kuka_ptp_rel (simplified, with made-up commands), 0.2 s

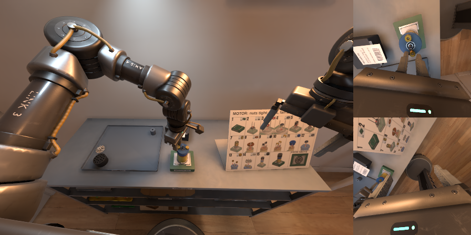R joints 150 41 -113 133 -74 45 -142, 360 -267 340, 0 0 -100, -64 -77 0, 110. L joints 114 5 -110 113 -64 15 -95, 432 40 144, 0 0 -100, -92 39 0, 20. Torso joints 686. Base. Camera 133 9 588, 73 8 -67, 11 -99 0

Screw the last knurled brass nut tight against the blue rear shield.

R: PTP_REL {A1 -0.04, A2 0.04, A3 -0.01, A4 0.04, A5 0.01, A6 -0.06, A7 0.01}
L: PTP_REL {A1 -0.50, A2 0.15, A3 0.69, A4 0.34, A5 -0.74, A6 -0.31, A7 18.11}
